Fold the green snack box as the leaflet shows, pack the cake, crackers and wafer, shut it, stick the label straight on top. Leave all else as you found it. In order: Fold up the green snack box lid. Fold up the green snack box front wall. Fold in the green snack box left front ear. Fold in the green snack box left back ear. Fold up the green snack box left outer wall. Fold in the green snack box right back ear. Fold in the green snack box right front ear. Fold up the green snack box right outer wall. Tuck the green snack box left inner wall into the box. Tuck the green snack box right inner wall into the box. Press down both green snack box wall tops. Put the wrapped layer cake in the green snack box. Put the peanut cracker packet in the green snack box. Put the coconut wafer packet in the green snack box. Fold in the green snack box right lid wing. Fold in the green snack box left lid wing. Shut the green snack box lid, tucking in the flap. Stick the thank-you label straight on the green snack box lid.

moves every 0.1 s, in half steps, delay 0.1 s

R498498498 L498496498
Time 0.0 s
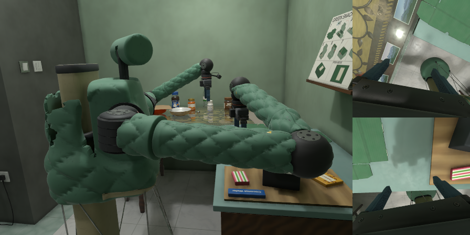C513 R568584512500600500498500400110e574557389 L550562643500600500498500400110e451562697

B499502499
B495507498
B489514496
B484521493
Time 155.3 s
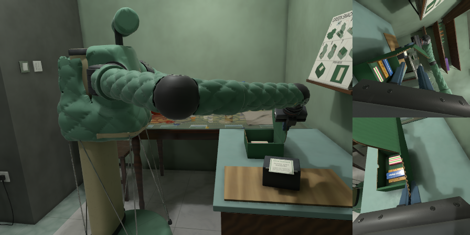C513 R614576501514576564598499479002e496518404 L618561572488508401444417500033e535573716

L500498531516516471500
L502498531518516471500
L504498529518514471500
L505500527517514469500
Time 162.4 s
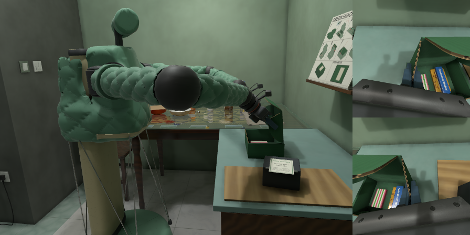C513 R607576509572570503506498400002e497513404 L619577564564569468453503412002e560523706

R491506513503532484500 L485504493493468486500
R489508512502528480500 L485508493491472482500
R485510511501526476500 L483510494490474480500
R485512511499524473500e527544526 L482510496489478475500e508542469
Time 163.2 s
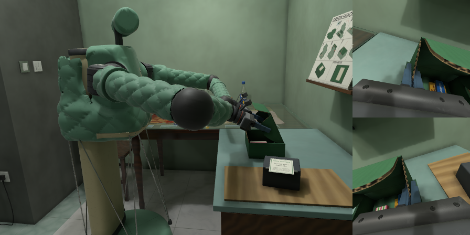C513 R602581513589539476473503404002e507528412 L613581563591539484484498401002e563539696

R483522505493500464500e503548513 L483520503491498464500
R485520505491500465500e503546513 L485520503493500466500
R489512502494500478500e504530511 L489512502496500481500
hold
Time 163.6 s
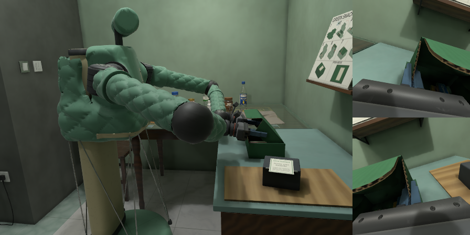C513 R599585514596514474473505404002e507539414 L610586563598514483484496401002e561548695

L496498499500500500500
hold
L498498500500500500525
R498500502
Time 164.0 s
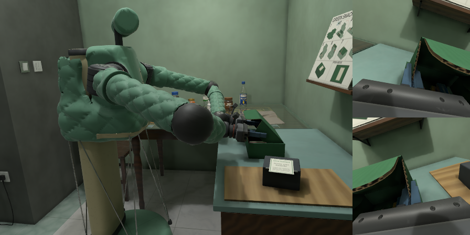C513 R599585514596512474474505404002e507539415 L610586563598513483484496401002e561550695

hold
hold
hold
hold
L491496502
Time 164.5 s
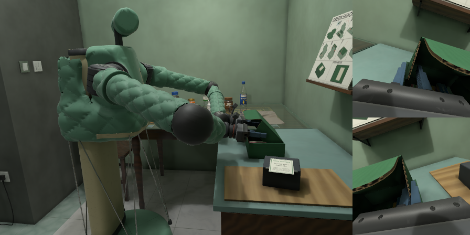C513 R599586514596512474474505404002e507540415 L610586563598513483484496401027e561550695

L457496512
L420494521e489510516
L403492527e487512516
L411490527502502500503e486508518
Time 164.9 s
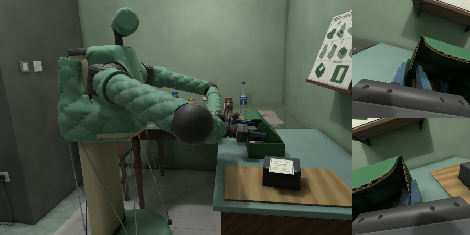C513 R599586514596512474474505404002e507540415 L601586566598513483484496401027e559551697

L450488535509510506500e479482545
L490484547518520512504e468442577
L508480553521524517500e461422590
L510478553523526519500e453422589
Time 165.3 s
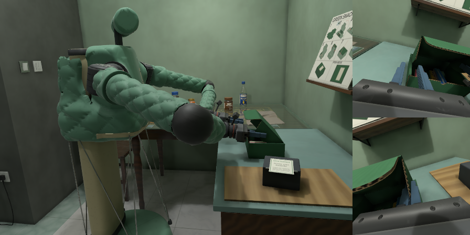C513 R599586514596512474474505404002e507540415 L590583575595521475474504404031e552542713

L507474544523526519500e454426576
L509468535521524517505e461426561
L511462525523524517500e470420549
L511456517523526517504
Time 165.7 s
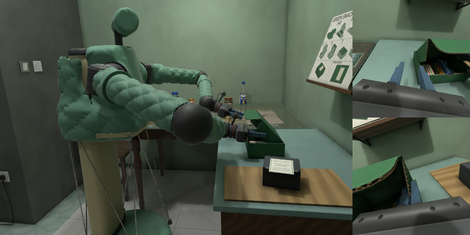C513 R599586514596512474474505404002e507540415 L592578583586536464457513410036e544529725

L509450506523526517500
L510444502523526519503
L509442498523524519500
L509442496523524517504e501420496
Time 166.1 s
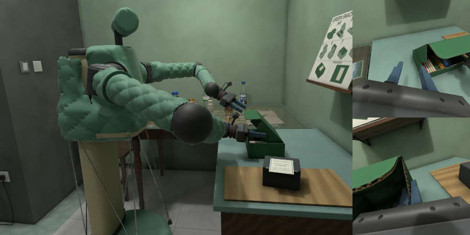C513 R599586514596512474474505404002e507540415 L594569586573553457439521424043e539513732

L507446493523524517500
L508450489523524519500
R498498500 L504462480523526519500
L502472470523526517500
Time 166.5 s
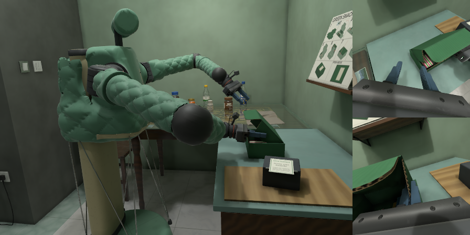C513 R599586514596512474474505404002e507540415 L597557585556569455423524440047e539497731

L500482457523524517500
L498492451523524517500e554452427
L497496444523526519500e557458420
L497498444523524517500e556466415
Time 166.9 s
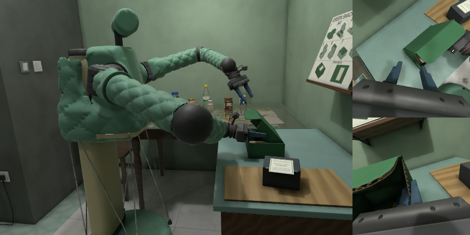C513 R599586514596512474474505404002e507540415 L597554576538583459411521461047e547485719

L495498444523524517500e555474409
L495498446523524517500e551478410
L497498446521524517500e549484408
L497500446521524517500e548490404
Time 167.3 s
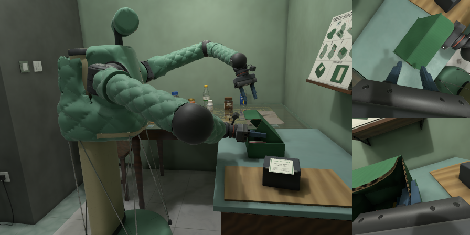C513 R599586514596512474474505404002e507540415 L597554564519593469403514481047e557477702

L496504448523524517500e546498403
L496510448523526517503e545504399
L496514448521524517500e543510397
L496516448521524517500e540512394
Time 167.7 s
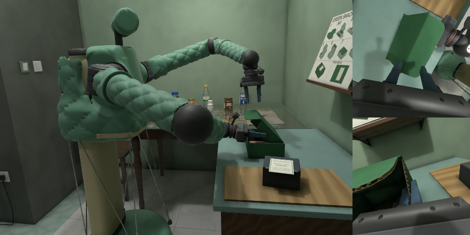C513 R599586514596512474474505404002e507540415 L597555553502599484400502502047e566475682

L494518448523526517500
L495518454522524515500
L497508473513514509500
L497500493
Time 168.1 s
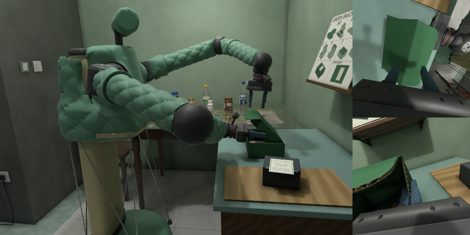C513 R599586514596512475474505404002e507540415 L596560541487599501403487520050e573476661

hold
hold
hold
hold
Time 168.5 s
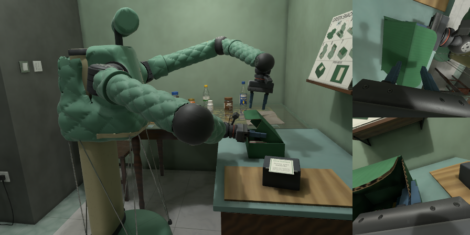C513 R599586514596512475474505404002e507540415 L596560540486599503403486521050e574477658

L496518501500500502500
L493538503502500502500e511530486
L493540505502500502500e509526486
R498498502502500500525 L493524503500500502500
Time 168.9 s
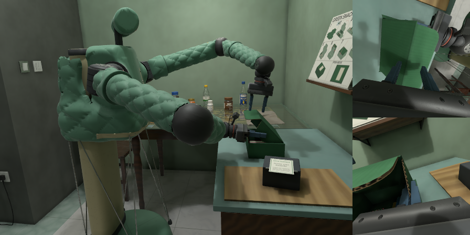C513 R598586514596512474474505404002e507539415 L596565540485599504404485521050e574479658

L496510501
L498500502
hold
R493496503
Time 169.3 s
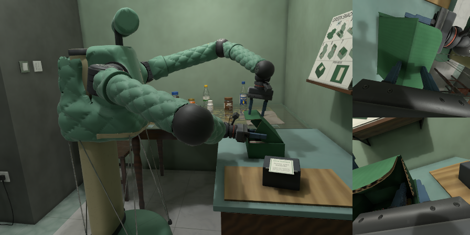C513 R598586514596512474474505404027e507540415 L595568540484599504404484521050e575481658

R458496508
R420494514e489512496
R402492519e489512496 L498498502
R408490510498500500473e484512491
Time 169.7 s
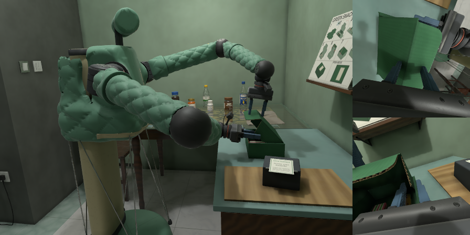C513 R589586515596513475474505404027e505541413 L595568540484599504404484521050e575480658

R435488468e458494465
R465486430499500504500e431468439
R483486425494496517500
R490490441492492529500
